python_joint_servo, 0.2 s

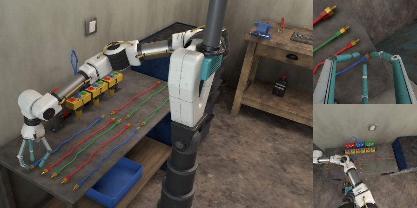R joints 75 -15 -108 62 81 -65 53, 541 270 19, 5 9 -99, 88 47 9, 40, tips 0 -26 200, 23 13 199, -23 13 200. Torso joints 444. Base. Camera -289 876 929, 38 -76 -53, -87 -49 8
arm.servo_j([1.309, -0.268, -1.893, 1.073, 1.409, -1.133, 0.928])
arm.gripper.move(0.040)
arm.move_thumb(0.000, -0.026, 0.200)
arm.move_index(0.023, 0.013, 0.199)
arm.move_middle(-0.023, 0.013, 0.200)
torso.move(0.444)
base.move(0.000, 0.000, 0.000)

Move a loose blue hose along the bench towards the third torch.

arm.servo_j([1.301, -0.272, -1.897, 1.059, 1.407, -1.128, 0.921])
arm.move_thumb(0.000, -0.025, 0.199)
